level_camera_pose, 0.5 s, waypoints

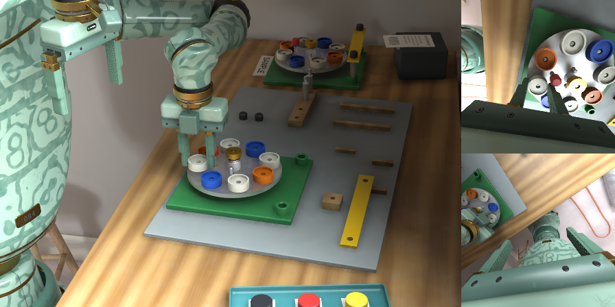R -233 500 1050, 0 100 0, -57 0 -82, 110. L -86 722 1208, 0 100 0, 97 0 -25, 37. Base. Camera 794, -2 51 86, 100 4 0
R442625513500600500443500418110 L479680552500600500597500475037 B500500500

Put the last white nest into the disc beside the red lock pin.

L479683552500600500597500475029
